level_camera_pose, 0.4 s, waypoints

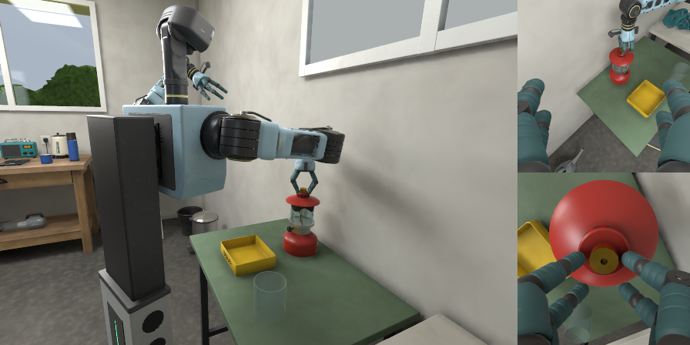R 194 314 1051, 0 100 0, 99 0 -13, 35, tips 19 -26 131, 19 26 131, -19 24 131, -19 -24 131. L -199 -75 1284, 76 62 -22, -33 7 -94, 112, tips 19 66 131, 19 -66 131, -19 -66 131, -19 66 131. Base. Camera 600, 0 23 97, 100 -2 0
R548578513500600500599500487035t500500500i500500500m500500500r500500500 L450481571576562478467507406112t500500500i500500500m500500500r500500500 B500500500

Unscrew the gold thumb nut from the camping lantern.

R545579516500600500530500405034m500501500r500499500 L450481571575562478467507406112
